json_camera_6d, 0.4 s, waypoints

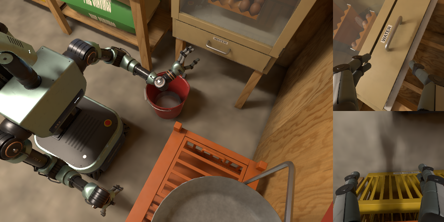R -282 463 1209, 2 41 91, 48 -80 36, 126, tips 0 -75 146, 12 74 147, -12 74 147. L 148 -304 1260, 75 -66 -9, 43 39 81, 84, tips 0 55 145, 12 -47 147, -12 -47 147. Camera 1587, -2 -41 -91
{"right": {"position": [-0.282, 0.463, 1.209], "rotation": [-0.877, -0.431, 0.211, 0.479, -0.802, 0.357], "gripper": 0.126, "thumb": [0.000, -0.075, 0.146], "index": [0.012, 0.074, 0.147], "middle": [-0.012, 0.074, 0.147]}, "left": {"position": [0.148, -0.304, 1.260], "rotation": [0.500, 0.648, -0.574, 0.433, 0.386, 0.814], "gripper": 0.084, "thumb": [0.000, 0.055, 0.145], "index": [0.012, -0.047, 0.147], "middle": [-0.012, -0.047, 0.147]}}

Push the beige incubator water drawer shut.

{"right": {"position": [-0.282, 0.463, 1.209], "rotation": [-0.878, -0.429, 0.211, 0.478, -0.803, 0.356], "gripper": 0.126, "thumb": [0.000, -0.075, 0.146], "index": [0.012, 0.074, 0.147], "middle": [-0.012, 0.074, 0.147]}, "left": {"position": [0.136, -0.285, 1.253], "rotation": [0.499, 0.650, -0.573, 0.435, 0.383, 0.815], "gripper": 0.081, "thumb": [0.000, 0.050, 0.145], "index": [0.012, -0.048, 0.146], "middle": [-0.012, -0.048, 0.146]}}
